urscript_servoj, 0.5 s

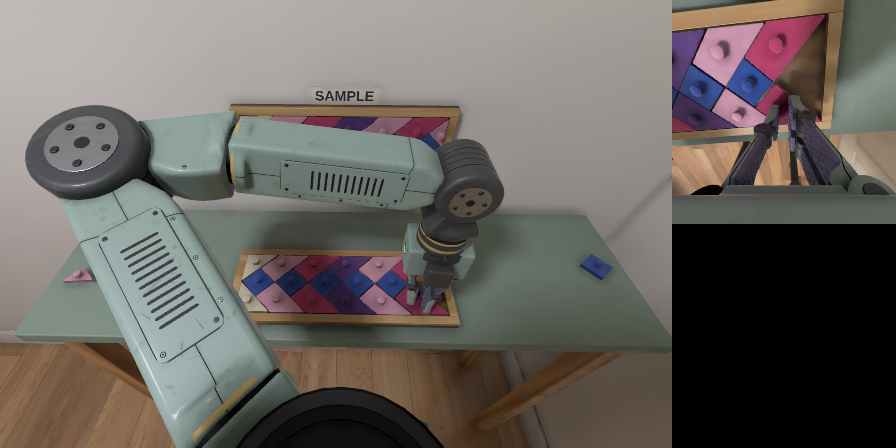R joints -48 107 80 138 71 84 -86, 510 -128 39, 0 0 -100, -9 -100 0, 10. Torso joints 583. Base. Camera 235 2 511, 67 2 -74, 3 -100 0
servoj([-0.8397, 1.8700, 1.3982, 2.4131, 1.2448, 1.4607, -1.4959])
rq_move(233)
set_torso([0.583])
set_base([0.000, 0.000, 0.0000])

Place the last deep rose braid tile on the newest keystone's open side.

servoj([-0.8452, 1.8667, 1.4069, 2.4190, 1.2538, 1.4554, -1.4951])
rq_move(203)
set_base([0.000, 0.000, 0.0001])
